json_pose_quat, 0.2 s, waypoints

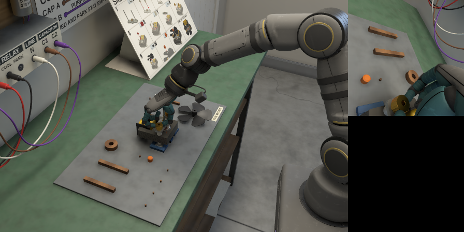R 520 -92 933, -3 1 -100, 87 49 -2, 8, tips 15 24 91, 15 52 92, 6 37 59. Base. Camera 296 653 1608, 18 -75 -63, -96 -26 3
{"arm": {"position": [0.520, -0.092, 0.933], "rotation": [0.019, -0.505, -0.863, 0.003], "gripper": 0.008, "thumb": [0.015, 0.024, 0.091], "index": [0.015, 0.052, 0.092], "middle": [0.006, 0.037, 0.059]}, "base": [0.000, 0.000, 0.000]}

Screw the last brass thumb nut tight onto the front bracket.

{"arm": {"position": [0.520, -0.091, 0.933], "gripper": 0.012, "thumb": [0.014, 0.022, 0.090], "index": [0.016, 0.056, 0.091], "middle": [0.006, 0.037, 0.058]}}
